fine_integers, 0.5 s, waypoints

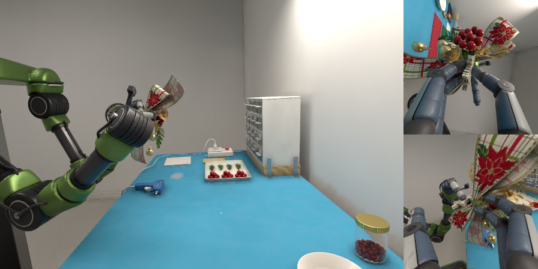R 595 -81 320, 10 99 -4, 95 -11 -28, 98, tips 0 -93 135, 12 32 146, -12 11 146. L 578 -29 316, 42 -90 -5, 10 -1 99, 0, tips 0 7 144, 12 -10 147, -12 -11 147. Camera 808 -790 364, -3 99 -17, 100 2 -6
59507,-8148,32013,-14267,-9570,-10540,9766,0,-9329,13533,1151,3174,14564,-1152,1119,14552,57830,-2921,31559,15721,4232,2695,44,0,721,14352,1151,-1003,14659,-1152,-1063,14695

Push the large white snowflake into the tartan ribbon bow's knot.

59540,-8168,32012,-14270,-9565,-10536,9074,0,-9326,13536,1152,2452,14849,-1152,389,14620,57760,-2963,31614,15691,4214,2680,0,0,-2193,12396,1152,1600,13238,-1151,1644,13211
